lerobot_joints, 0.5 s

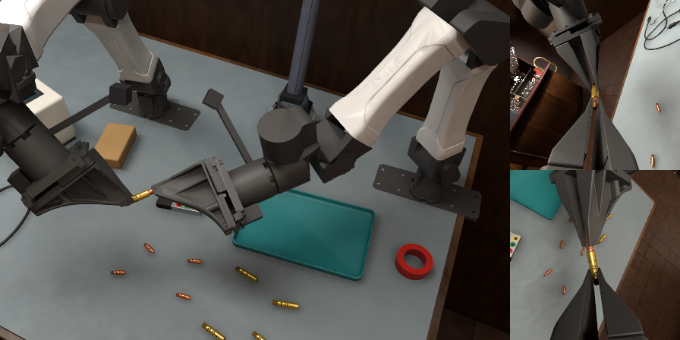R joints 10 24 67 77 53 58, 423 -104 210, 6 62 -78, 68 54 48, 8. L joints 42 4 132 -36 86 116, 393 -66 211, 69 -71 -18, -43 -20 -88, 7. Camera 740 208 736, -61 -24 -75, -38 93 1
{"right_j1.pos": 9.7, "right_j2.pos": 24.4, "right_j3.pos": 67.3, "right_j4.pos": 76.6, "right_j5.pos": 52.8, "right_j6.pos": 58.1, "right_grip.pos": 11, "left_j1.pos": 41.7, "left_j2.pos": 3.6, "left_j3.pos": 132.1, "left_j4.pos": -35.6, "left_j5.pos": 86.0, "left_j6.pos": 115.7, "left_grip.pos": 9}

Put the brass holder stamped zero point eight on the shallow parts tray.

{"right_j1.pos": 9.6, "right_j2.pos": 24.4, "right_j3.pos": 67.3, "right_j4.pos": 76.6, "right_j5.pos": 53.3, "right_j6.pos": 57.8, "right_grip.pos": 0, "left_j1.pos": 41.2, "left_j2.pos": 2.5, "left_j3.pos": 128.4, "left_j4.pos": -31.3, "left_j5.pos": 85.7, "left_j6.pos": 85.2, "left_grip.pos": 0}
